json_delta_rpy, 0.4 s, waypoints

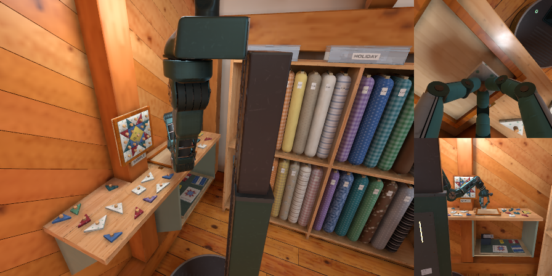R 240 -426 77, 1 -1 -100, 4 100 -1, 8, tips 0 -13 151, 11 6 151, -10 6 151. Base. Camera -25 555 635, 8 -90 -42, -100 -10 1

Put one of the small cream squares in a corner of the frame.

{"arm": {"position": {"x": -37.5, "y": -87.1, "z": -7.6}, "rotation": {"roll": 0.2, "pitch": 0.6, "yaw": -0.9}, "grip": 0.00, "thumb": {"thumb_x": 0.0, "thumb_y": 11.0, "thumb_z": -6.0}, "index": {"index_x": -14.8, "index_y": -8.6, "index_z": -9.5}, "middle": {"middle_x": 14.7, "middle_y": -8.5, "middle_z": -9.5}}, "base": {"forward": -0.2, "left": 0.0, "turn_left": 0.0}}
